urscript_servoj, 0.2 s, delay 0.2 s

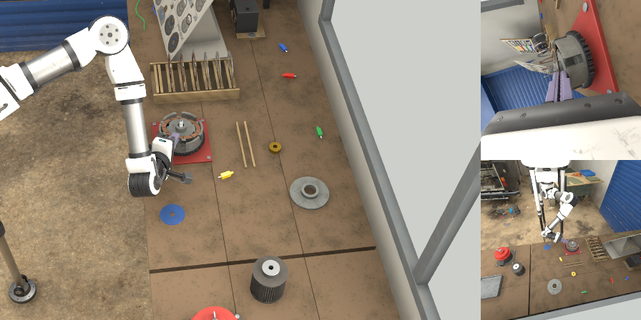R joints -38 105 135 118 129 110 -68, 688 175 879, 29 91 -29, -9 -28 -96, 2. Torso joints 660. Base. Camera 758 -1023 2274, 6 63 -78, 100 -2 6
servoj([-0.6684, 1.8359, 2.3610, 2.0578, 2.2539, 1.9283, -1.1865])
rq_move(250)
set_torso([0.660])
set_base([0.000, 0.000, 0.0000])

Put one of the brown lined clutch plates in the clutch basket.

servoj([-0.6698, 1.8370, 2.3606, 2.0589, 2.2547, 1.9253, -1.1861])
rq_move(216)
